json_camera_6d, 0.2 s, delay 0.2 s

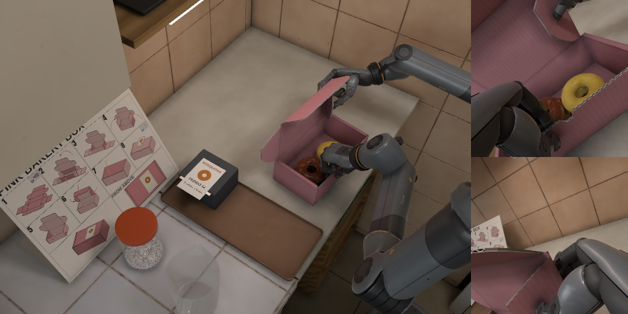R 257 -158 1341, -59 81 -5, -75 -52 41, 25, tips 17 25 123, 25 66 124, 6 66 124, -13 41 64. L 267 40 1301, -3 61 79, 73 55 -40, 0, tips 18 -38 122, 24 -51 123, 6 -51 123, -14 -43 56. Base. Camera 1995, 1 -63 -78
{"right": {"position": [0.257, -0.158, 1.341], "rotation": [-0.300, -0.282, -0.911, -0.749, -0.522, 0.408], "gripper": 0.025, "thumb": [0.017, 0.025, 0.123], "index": [0.025, 0.066, 0.124], "middle": [0.006, 0.066, 0.124], "ring": [-0.013, 0.041, 0.064]}, "left": {"position": [0.267, 0.040, 1.301], "rotation": [0.678, -0.571, 0.463, 0.735, 0.550, -0.398], "gripper": 0.000, "thumb": [0.018, -0.038, 0.122], "index": [0.024, -0.051, 0.123], "middle": [0.006, -0.051, 0.123], "ring": [-0.014, -0.043, 0.056]}, "base": [0.000, 0.000, 0.000]}

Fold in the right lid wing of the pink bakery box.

{"right": {"position": [0.257, -0.157, 1.341], "rotation": [-0.301, -0.282, -0.911, -0.748, -0.522, 0.409], "gripper": 0.012, "thumb": [0.017, 0.034, 0.122], "index": [0.025, 0.061, 0.123], "middle": [0.006, 0.060, 0.123], "ring": [-0.013, 0.041, 0.063]}, "left": {"position": [0.268, 0.046, 1.305], "rotation": [0.677, -0.571, 0.464, 0.736, 0.544, -0.404], "gripper": 0.000, "thumb": [0.022, -0.062, 0.111], "index": [0.023, -0.038, 0.117], "middle": [0.006, -0.039, 0.117], "ring": [-0.014, -0.043, 0.056]}, "base": [0.000, 0.000, 0.000]}
